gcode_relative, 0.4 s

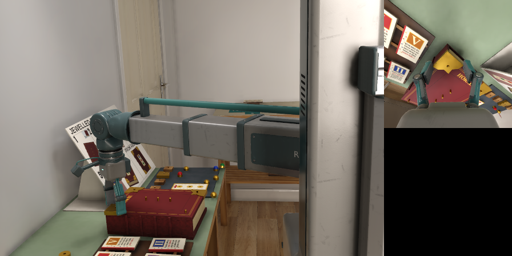R 382 645 74, 0 1 -100, 77 63 1, 67. Camera -597 282 510, 97 14 -22, 13 -99 -5

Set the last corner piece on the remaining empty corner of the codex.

G91 G1 X0.8 Y0.0 Z2.5 A0.0 B0.0 C0.0 S82.4
